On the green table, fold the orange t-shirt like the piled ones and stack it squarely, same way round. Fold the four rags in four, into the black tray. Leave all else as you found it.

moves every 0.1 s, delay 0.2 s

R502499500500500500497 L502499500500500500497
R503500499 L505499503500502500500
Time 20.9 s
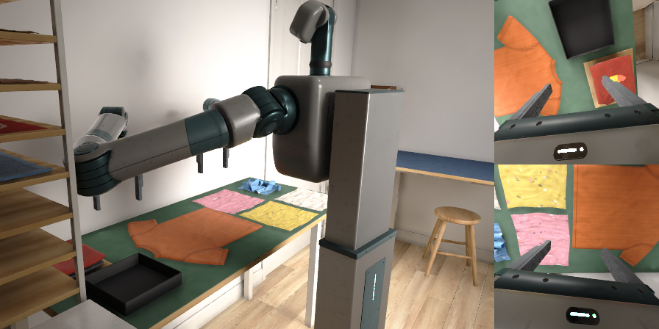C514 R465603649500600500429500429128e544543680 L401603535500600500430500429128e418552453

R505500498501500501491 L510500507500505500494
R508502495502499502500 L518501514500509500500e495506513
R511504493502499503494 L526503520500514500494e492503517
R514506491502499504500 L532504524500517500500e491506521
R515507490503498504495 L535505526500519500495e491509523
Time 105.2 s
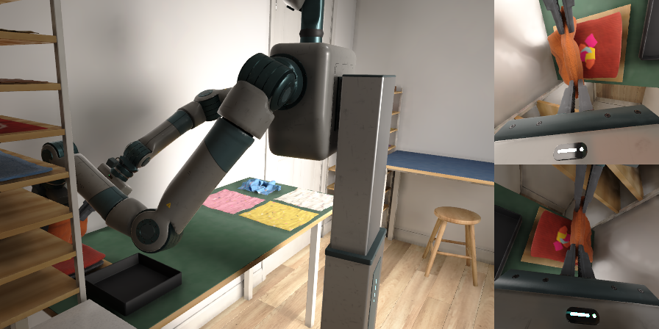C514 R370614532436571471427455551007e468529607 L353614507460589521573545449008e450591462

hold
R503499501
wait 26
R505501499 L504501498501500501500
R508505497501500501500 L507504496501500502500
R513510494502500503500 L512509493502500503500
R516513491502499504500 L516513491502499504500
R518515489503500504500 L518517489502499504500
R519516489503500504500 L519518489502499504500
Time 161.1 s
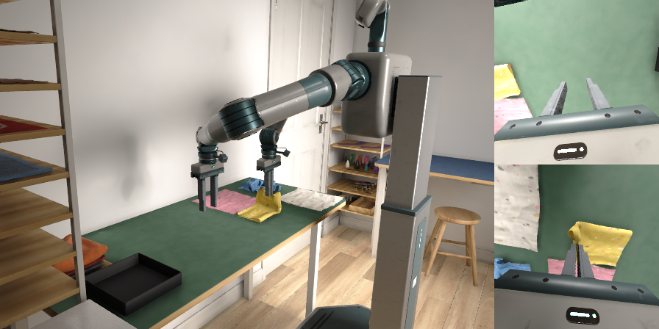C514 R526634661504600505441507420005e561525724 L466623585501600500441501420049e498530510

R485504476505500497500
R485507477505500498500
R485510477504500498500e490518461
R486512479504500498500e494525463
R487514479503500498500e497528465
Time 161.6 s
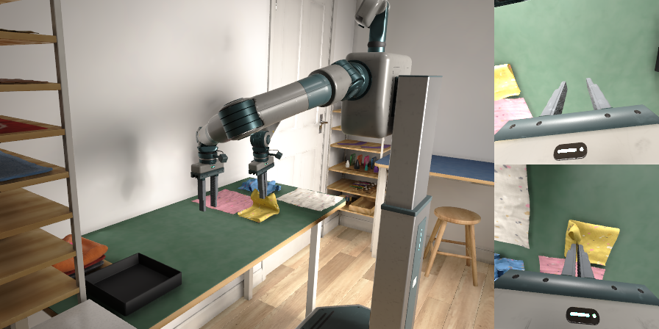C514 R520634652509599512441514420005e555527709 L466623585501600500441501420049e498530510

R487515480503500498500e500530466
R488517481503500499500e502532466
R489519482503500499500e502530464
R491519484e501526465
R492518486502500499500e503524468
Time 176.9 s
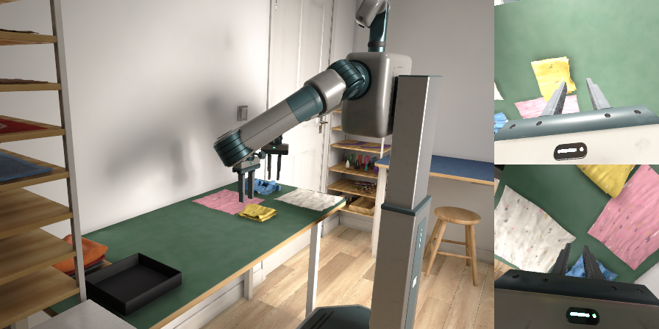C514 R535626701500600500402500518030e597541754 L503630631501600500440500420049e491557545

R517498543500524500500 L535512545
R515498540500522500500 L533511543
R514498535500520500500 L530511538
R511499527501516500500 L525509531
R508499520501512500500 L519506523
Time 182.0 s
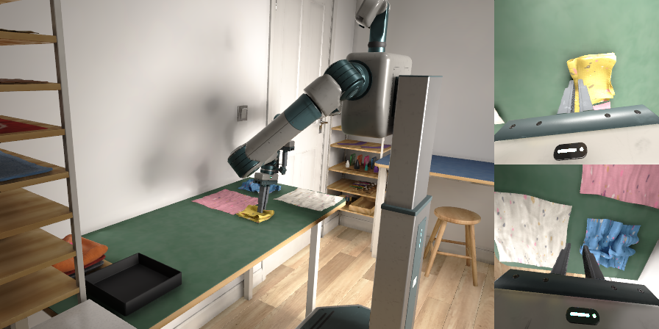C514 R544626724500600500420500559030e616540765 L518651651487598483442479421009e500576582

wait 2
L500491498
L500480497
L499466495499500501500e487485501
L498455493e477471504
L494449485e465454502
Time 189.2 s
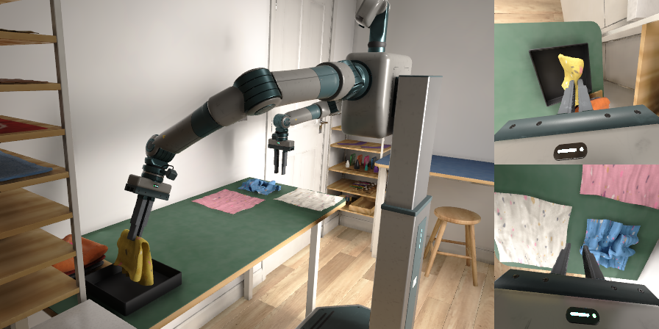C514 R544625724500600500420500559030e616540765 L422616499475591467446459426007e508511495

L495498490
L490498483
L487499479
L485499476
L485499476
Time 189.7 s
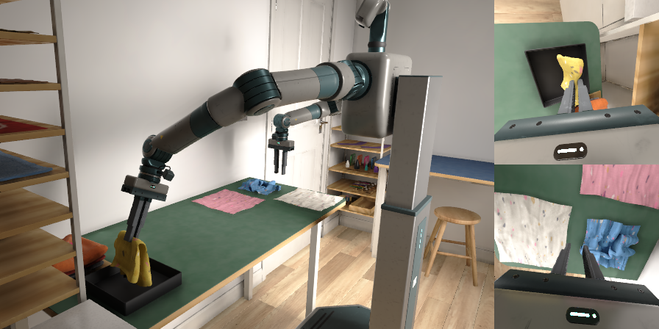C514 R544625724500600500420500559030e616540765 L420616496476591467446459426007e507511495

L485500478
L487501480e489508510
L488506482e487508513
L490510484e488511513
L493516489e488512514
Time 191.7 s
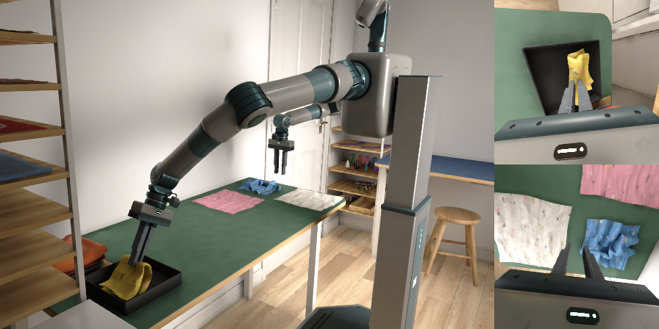C514 R544625724500600500420500559030e616540765 L422636499472588462448453428007e502520502

L511519513498500501500
L509517512
L507514509499500501500
L506510506499500501500
L504506504
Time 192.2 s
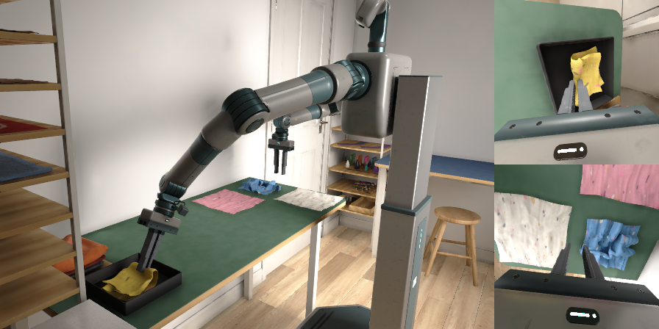C514 R544625724500600500420500559030e616540765 L426644505471587460449451430007e500524505

hold
hold
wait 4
L502497501
hold
hold
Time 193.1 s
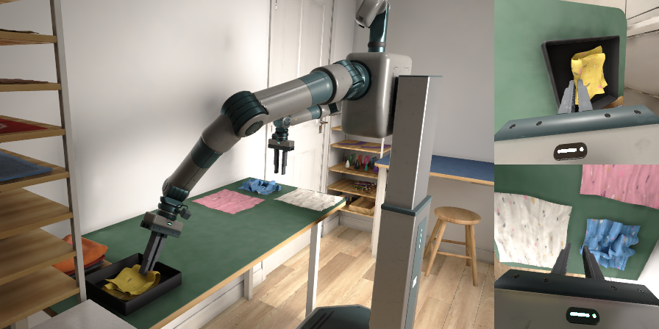C514 R544625724500600500420500559030e616540765 L427647506470587460449450430007e500526506

hold
hold
L502499501503500498504
L503499502505500497508
L503499503507500495500
L504499504508500494508
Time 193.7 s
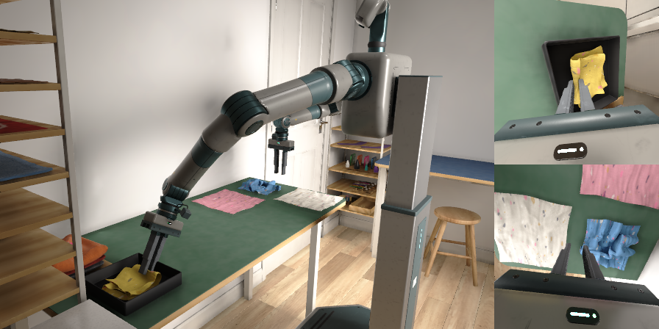C514 R544625724500600500420500559030e616540765 L427646506471587461448451430015e500526506

L503499504509500494500
L503498504509500494500
L504497504509500494500
L505495505509500495500
L507490507509500495500
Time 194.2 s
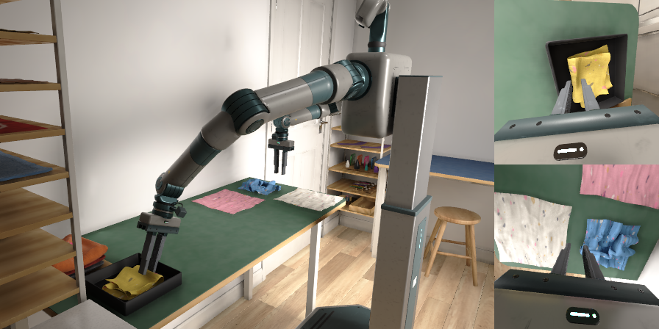C514 R544625724500600500420500559030e616540765 L428647507478593470445463425023e500524505

L508483510508500495500
L510474513506500496500
L511468516503500497503
L513465517
L515465520501500500503
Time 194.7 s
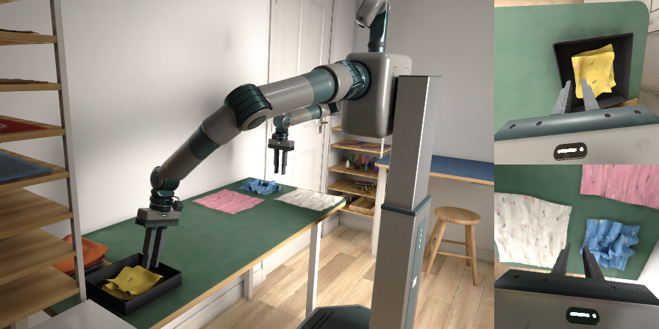C514 R544625724500600500420500559030e616540765 L431642511485597480443475422024e502521503

L516468521
L517472522500501500500
L517477525501504498500
L517481527501507497500
L518485529502510496500
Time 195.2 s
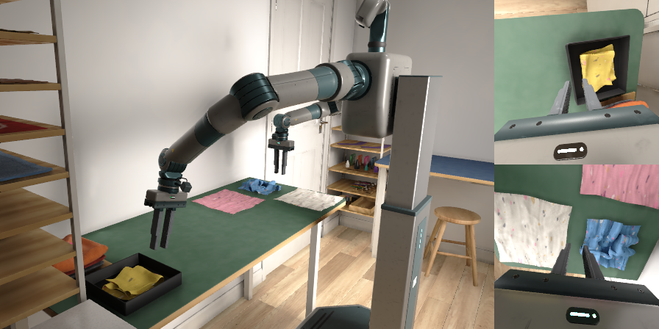C514 R544625724500600500420500559030e616540765 L436630518485597480442475422029e506514497

L518487531502511496500
L518488533502512496500
L518489535502512496503
L518490537502512496500
L518492538502511496500
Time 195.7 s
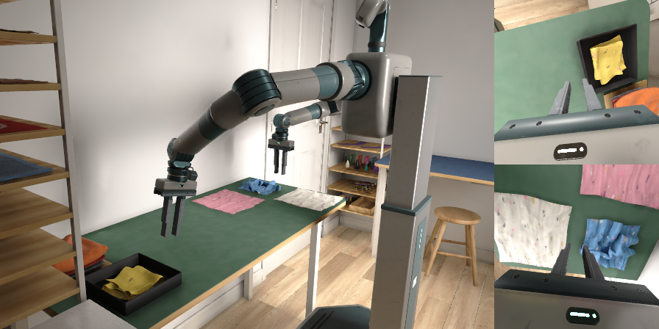C514 R544625724500600500420500559030e616540765 L443624529487598484432480430031e507511496

L516493537502510496500
L515495534501509497500
L512497528501508497500
L510498521501506498500
L507498514
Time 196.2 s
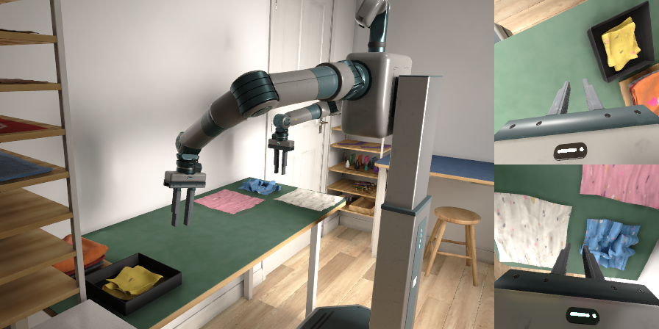C514 R544625724500600500420500559030e616540765 L449622543490599488422485440032e506512497

hold
hold
hold
hold
R499499498 L504499508500503500500
R497499495 L508499518501506499500
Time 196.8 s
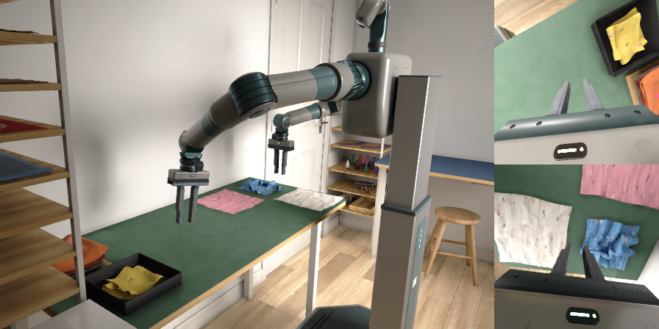C514 R544625724500600500420500559030e616540765 L451622547491599489419486443032e505513498

R494500490 L513500532501511498500e489505511
R491500486 L518500544501514498497
R489501484 L520501551502516497500
R489502483 L522501555502517497500
R489503482 L522502555502518497500
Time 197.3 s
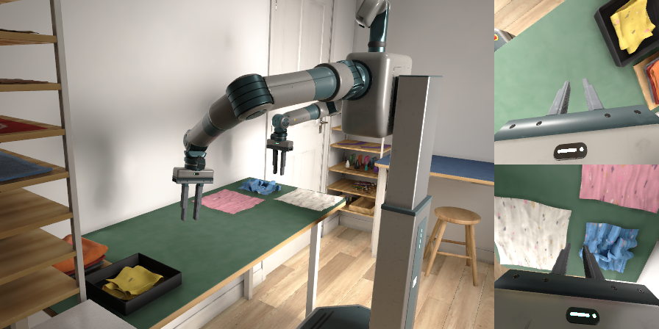C514 R541625721500600500420500559030e614541764 L455622557492599491413488452029e503514500

R489503482 L522503556502519497500
R489503482 L521503556502519497500
R489503482 L521504555502518497500
R489504482 L521504555503518497500e480517531
R489505482 L521505555502518497500e479515533
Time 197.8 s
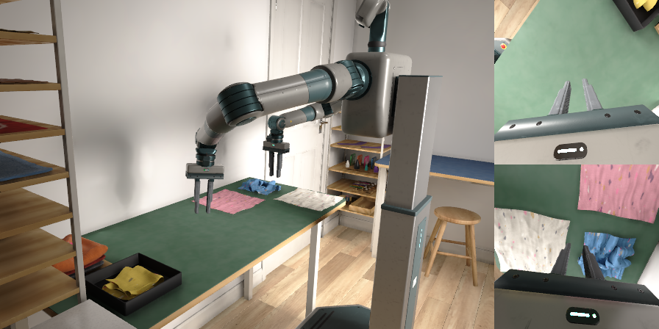C514 R536627714500600501420500559030e607543760 L463624577494600494404493474029e497520508

R489505482 L521506554502518497500
R489505482500500500497 L521506554502518497500
R489505483 L520506554503518497500
R489506482 L520506554502518497500
R490506483 L520508554502519498500
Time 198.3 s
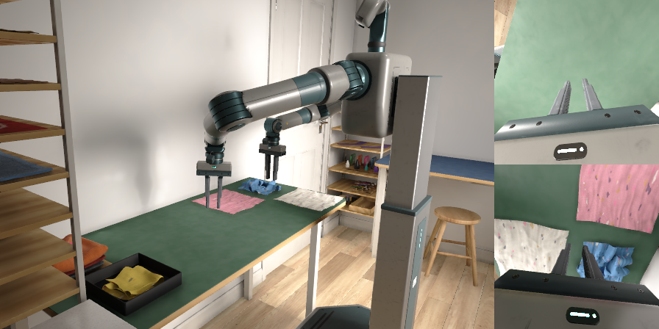C514 R532629707500600500420500559027e601545755 L471626598498600498400497498029e489526521

R489507482 L520509554501519499497
R490509483 L520511553501519500500
R489510482 L519512553500519500500e486519550
R490512483 L519514552500519500500e487517552
R490513482 L518516553500519500500
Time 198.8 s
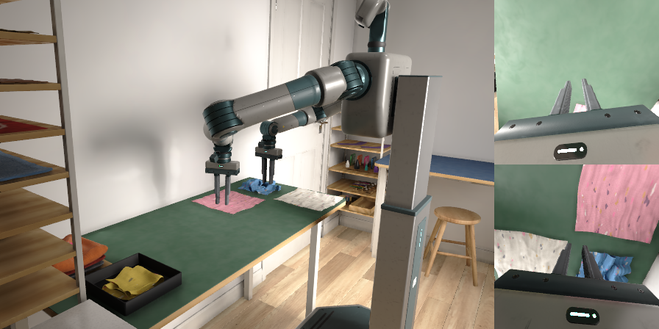C514 R527632701501600501420500560027e595548750 L478630618500600500403500522026e484533536

R490515483 L518518552500519500500
R490516482 L517519552501519500500
R491515484 L516518547501518500500
R493514486 L514516542501516501500
R495511489 L512513533500513501500
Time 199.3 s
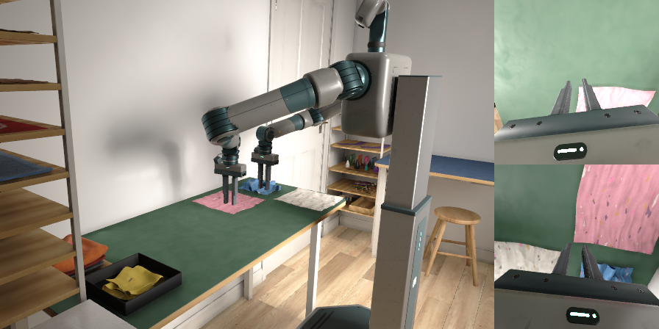C514 R522638694501600500420500560027e590551744 L485637638500600500411500546026e480540556

R496508491 L509510526500509501500
R498505495 L507506516500506500500
R499502497
hold
L501499501
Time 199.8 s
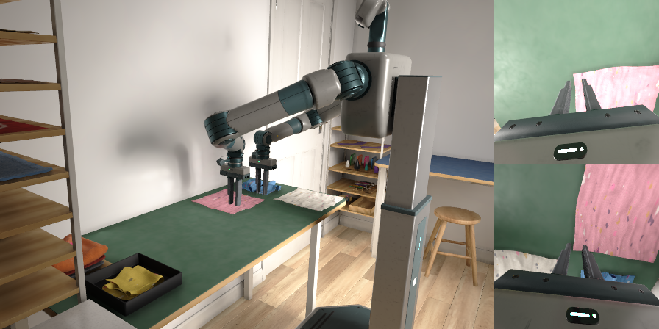C514 R520642691501600501420500560027e587554739 L489642649500600500419500559026e481545569

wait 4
R502499501
hold
hold
R502503502 L501503501500500501500
R502507502500500501497 L501507501
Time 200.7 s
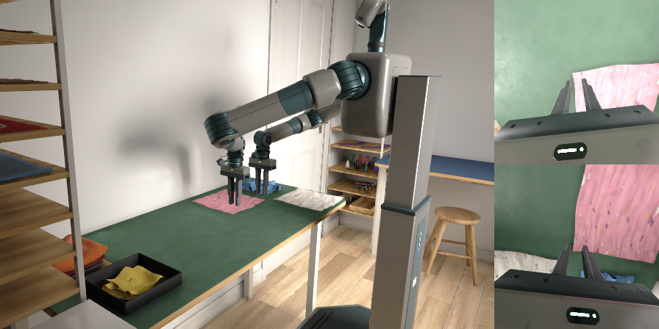C514 R520642690500600501420500560027e587554739 L489642650500600500419500559026e481545570

R503514503 L502514502501500501500
R503518503500499502500 L502519502501500502500
R503520503 L502521502
R502519502 L501519501
R502515501500500501500 L501515501
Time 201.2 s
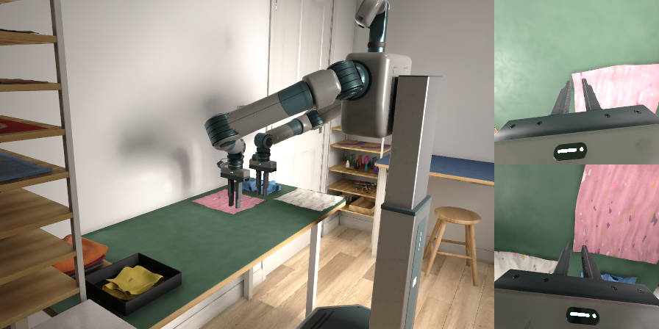C514 R520645691500600501420499559024e588556739 L489645650499600501419499559026e482547570

R501512500 L501512500
R501507500
L501503500
hold
hold
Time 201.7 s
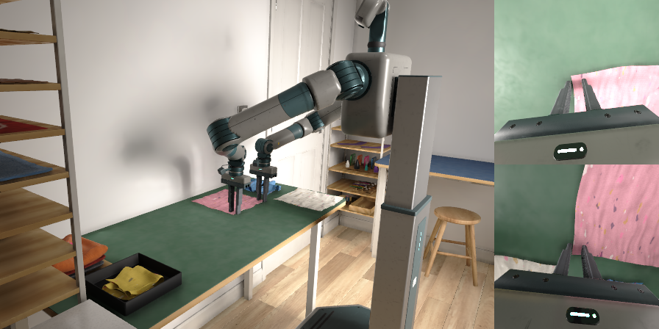C514 R520652692498600501419498559024e589559737 L489652650498600501420498559026e483551572

hold
hold
R500500501500500500497 L500500501500500500494
R499500501500500500492 L499500501500500500490
R498500502 L499500502
R498500502500500500488 L498500502500500500494
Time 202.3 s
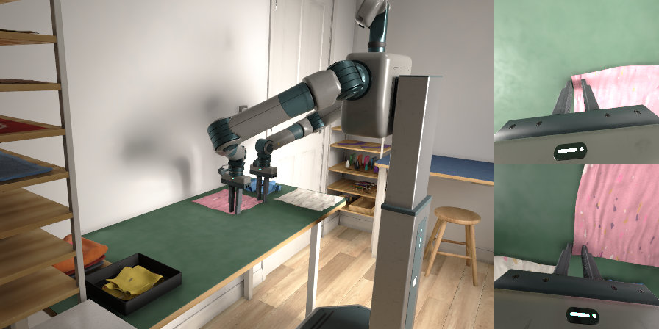C514 R520652692498600501419498559024e589559737 L489652651498600501420497559021e483551572

R497500503 L497500502
R498500503500500500492 L497500503500500500496
R497500503 L497500503
R497501503500500500495 L497501503500500500495e499498506
R497501503500500500495 L497501503500500500495
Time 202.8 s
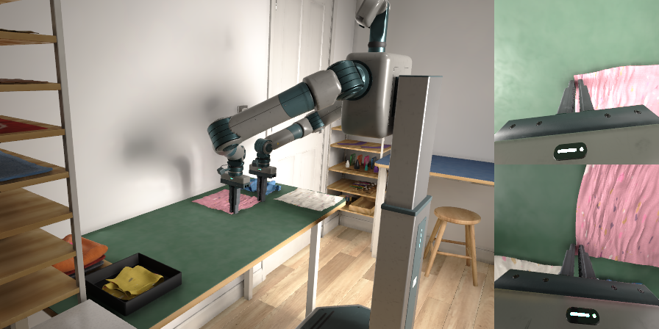C514 R519652692498600501419498559009e588559737 L488652651498600501420498559009e483551572

R498502503 L497501503
hold
R499501503
hold
hold
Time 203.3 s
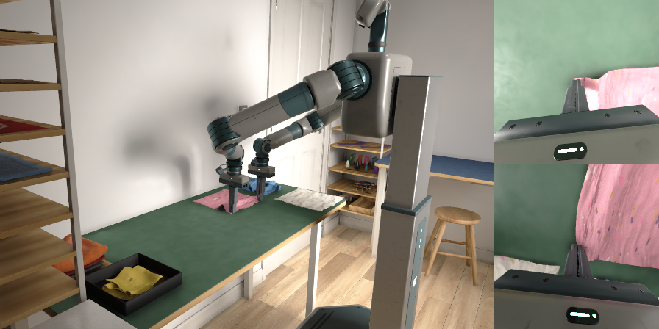C514 R518651693499600500419499559001e587558737 L487652652498600501420498559000e483550574

hold
hold
R505501498 L505501497
R509501494500500501500 L509501493
R517501489 L517501487
R523501483 L524501482
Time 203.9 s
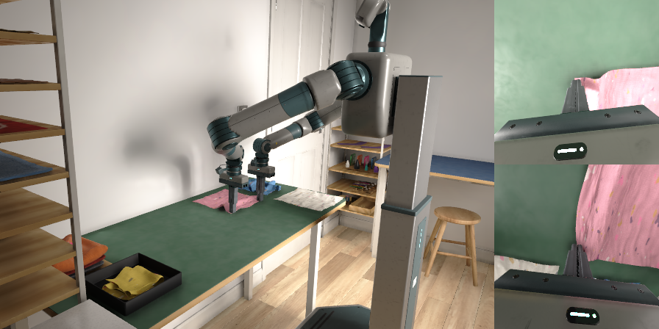C514 R518651693499600501419499559001e587558737 L487652652498600501420498559000e483550574

R528501480 L529501478
R530501478 L530501477
R530501478 L530501476
R529501478 L530501476
R529501478 L530501476
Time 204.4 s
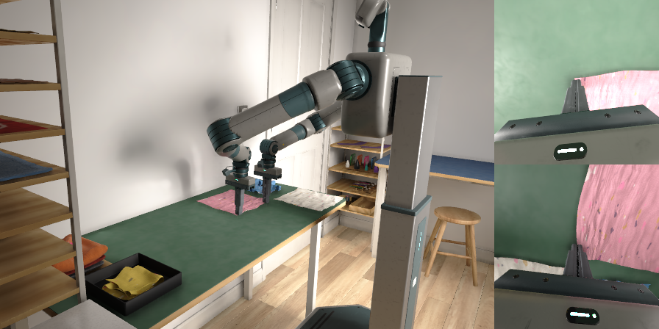C514 R526651686498600501419498559001e590560738 L495652646498600502420497559000e483551568

R530501478 L531501477
R530501477 L530501477
R530501477 L531501477e503502486
R530501478 L530501476
R530501478 L530501476
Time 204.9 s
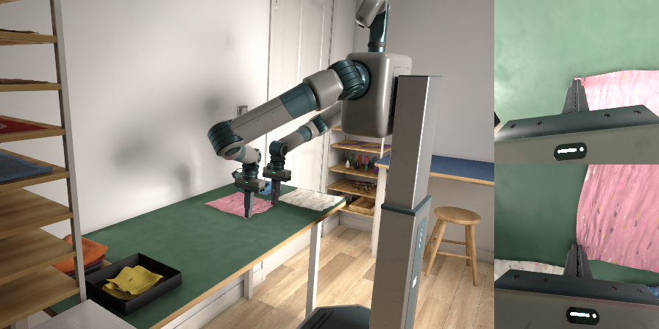C514 R536651678498600501419498559001e594563738 L505652637498600502420497559000e485552561

R530501478 L531501476
R530501478 L531501476
R530501478 L531501476
R530501478 L530501476
R528501480 L528501478
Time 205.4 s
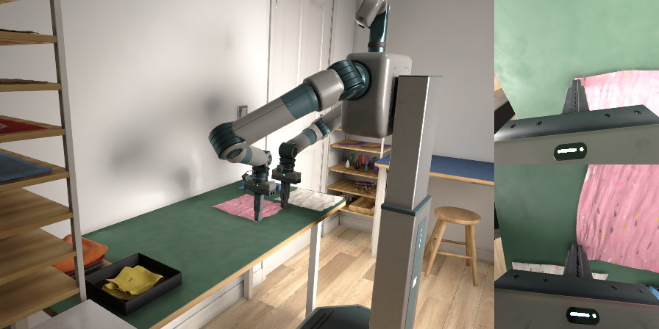C514 R546651669498600501419498559001e596567737 L515652628498600502420497559000e486553555

R525501482 L525501481
R520501485 L521501484
R516501488 L517501488
R511501492 L511501492
hold
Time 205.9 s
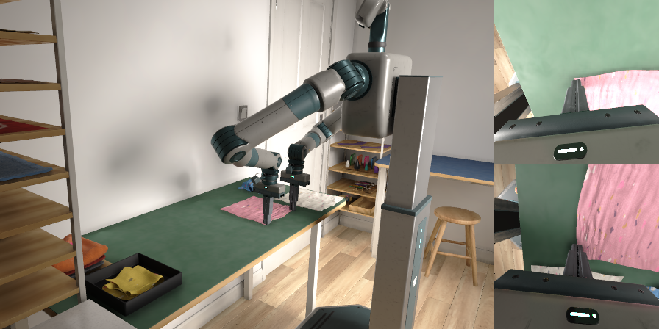C514 R555651662498600501419498559001e598571735 L524652621498600502420497559000e489555550

L505501497
hold
hold
hold
R503499499500500500508 L504498497500500500509
R504497498500500500515 L505495496500500500517
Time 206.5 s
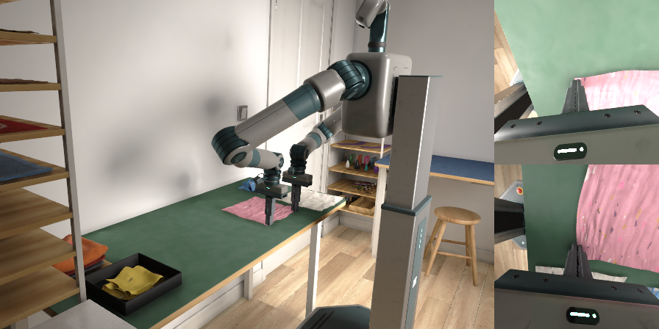C514 R557651661498600501419498559001e598572734 L526652620498600502420497559000e489556548

R504495498 L504493498
R502493500500500500509 L502492501500500500509
R499493503 L499492506
R495493507500500500509 L497494509500500500508
R494494508 L495495511
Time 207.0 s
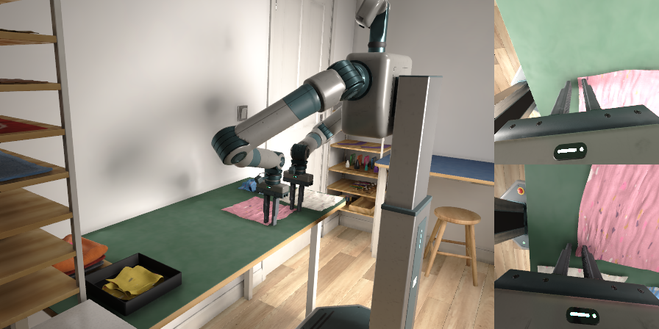C514 R558651660498600501419498559025e598572734 L526650619498600502420497559026e489555548

R494495508 L495497511
R496498505 L497499508
R498502503 L499502504
R500507501 L500507502
R501511500 L500510500
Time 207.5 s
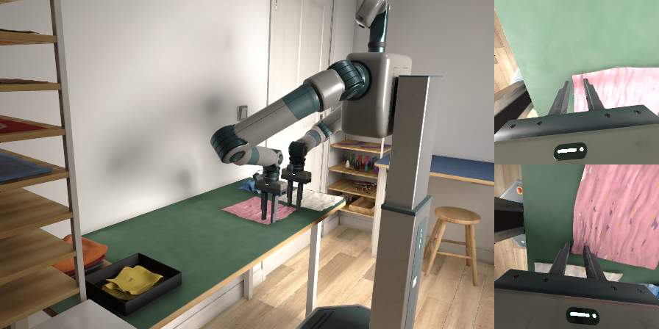C514 R555649663498600501419498559034e598570736 L525649622498600502420497559034e488555550

R502510500 L501509500
hold
hold
hold
R500500501500500500495 L500501501499500500496
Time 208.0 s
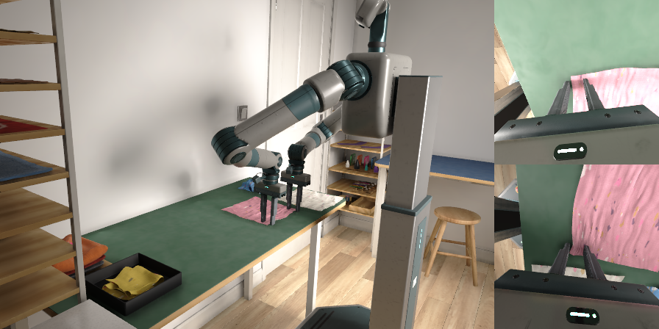C514 R555652663498600501419498559034e599571735 L524652623498600502420497559034e489556551

R499500502500500500490 L499500502499500500491
R498500502 L498500502
R497500503499500500494 L498500502500500500494
R496500503 L497500503
R497500504500500500495 L497500503500500500495
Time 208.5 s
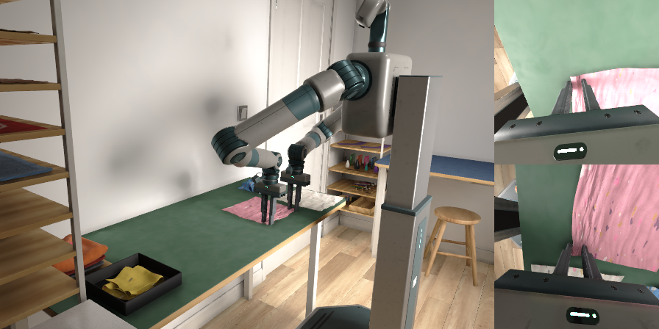C514 R555652663498600501419498559025e598571735 L524652623498600501420498559024e489556551

R497500504 L496500503
R497500504500500500496 L496500503500500500496
R497500504 L496500503
R497500503500500500495 L497500503500500500495
R497500503500500500495 L497500503
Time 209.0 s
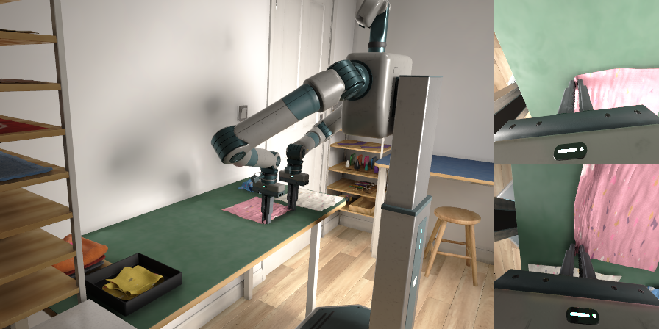C514 R553652664498600501419498559010e598570735 L523652624498600501420498559008e488556552

R497500503 L497500503
hold
hold
hold
hold
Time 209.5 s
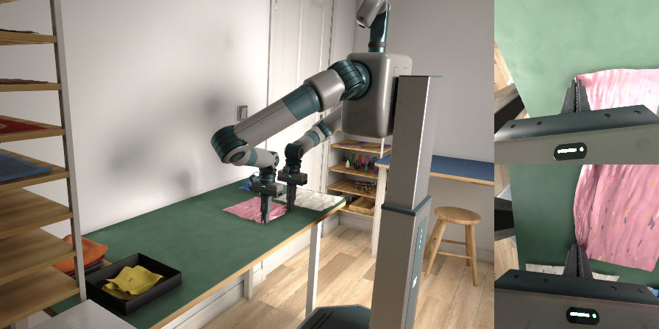C514 R552652665499600500419499559002e598570736 L521652625498600501420498559002e488556553

R499496502 L498496502e496495504
R497490504 L496490504500500500500
R493483507499500499500 L492483508499500499500
R490477510 L489476510499500498500
R487474512498500497500 L487473512498500497500
R485473513497500496500 L486473513497500496500
